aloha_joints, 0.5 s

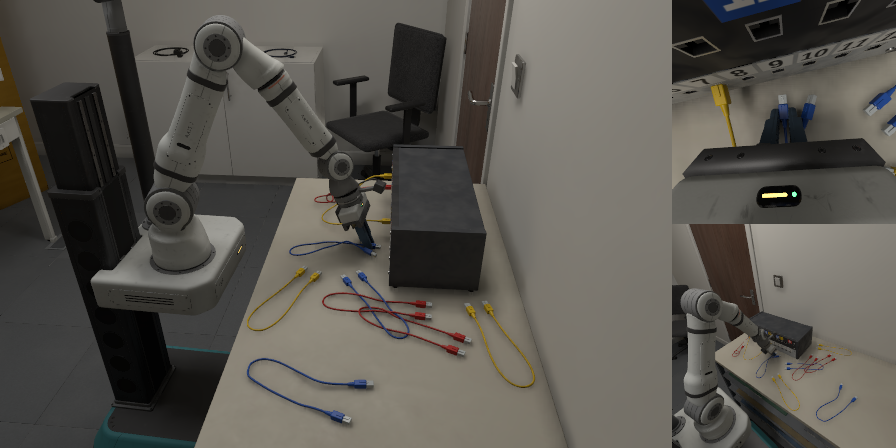R joints -11 18 128 -26 14 41, 532 70 15, 37 -3 -93, -9 -100 0, 12. Torso joints 370. Base. Camera 629 -1067 745, -13 85 -51, 99 15 -1
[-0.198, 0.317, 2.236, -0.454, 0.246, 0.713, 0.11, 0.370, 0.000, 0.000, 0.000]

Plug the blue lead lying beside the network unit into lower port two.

[-0.249, 0.218, 2.243, -0.215, 0.441, 0.526, 0.00, 0.370, 0.000, 0.000, 0.000]
